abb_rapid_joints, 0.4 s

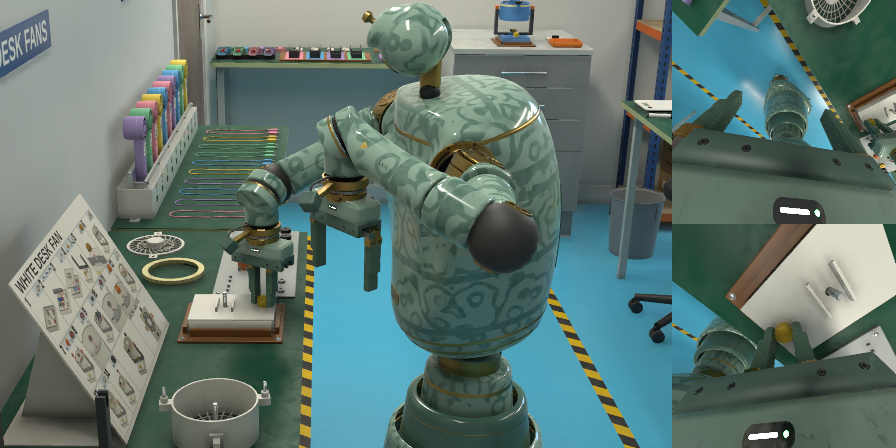R joints 70 16 -72 110 116 -137 -94, 407 -25 48, 0 -1 -100, 78 -63 0, 23. L joints 128 83 -90 139 160 -131 136, 318 324 242, 0 -1 -100, 50 -87 1, 110. Torso joints 246. Base. Camera 577 1683 807, -17 -93 -33, -98 17 1
T_ROB_R: MoveAbsJ [70.2,15.7,-72.1,110.1,115.5,-137.4,-93.5], vmax, fine, tool0;
T_ROB_R: g_MoveTo 23.3;
T_ROB_L: MoveAbsJ [128.4,83.1,-90.2,139.0,160.4,-131.0,136.4], vmax, fine, tool0;
T_ROB_L: g_MoveTo 110.0;
Set_torso [246.2];
Set_base [0.0,0.0,0.0];

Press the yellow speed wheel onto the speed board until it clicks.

T_ROB_R: MoveAbsJ [70.4,16.0,-72.4,110.7,115.5,-137.1,-92.8], vmax, fine, tool0;
T_ROB_R: g_MoveTo 34.1;
T_ROB_L: MoveAbsJ [128.6,83.1,-90.1,139.0,160.8,-131.2,136.7], vmax, fine, tool0;
Set_base [0.0,-0.1,0.0];
